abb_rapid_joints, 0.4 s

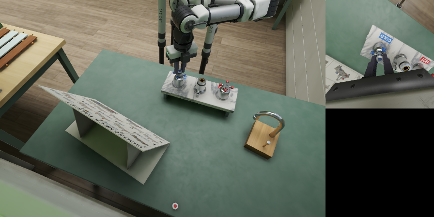R joints -83 101 75 129 72 94 90, 582 96 161, 1 0 -100, -66 75 -1, 19. Torso joints 588. Base. Camera 1125 220 719, -51 -19 -84, -34 94 0
MoveAbsJ [-82.7,101.3,75.1,129.3,72.1,93.7,89.9], vmax, fine, tool0;
g_MoveTo 18.7;
Set_torso [587.7];
Set_base [0.0,0.0,0.0];

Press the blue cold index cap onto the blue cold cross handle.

g_MoveTo 31.7;
Set_base [0.0,0.1,0.0];
